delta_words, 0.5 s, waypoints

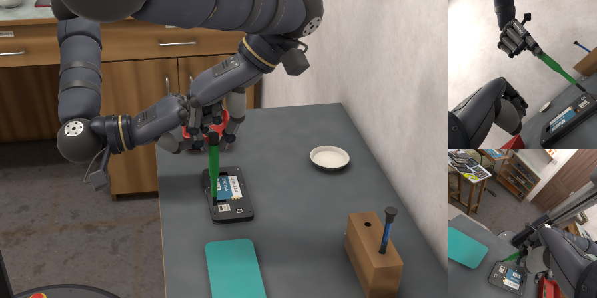R -15 466 711, -2 100 1, -99 -2 -10, 1, tips 16 37 124, 16 62 125, 7 45 63, -10 43 56, -22 42 51. L -18 528 823, 85 49 20, -51 86 5, 0, tips 21 -44 81, 17 -48 124, 6 -44 74, -10 -40 66, -23 -38 60. Base. Camera 1489, 0 56 83, 100 1 0

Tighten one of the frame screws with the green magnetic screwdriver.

R right 1 down 3 near 3 cw 38 close 1t503519493i503482493m500500500r500499500l501499501 L near 1 tipaway 0t500500500i500500501m500500501r500500500l500500500 B500500500
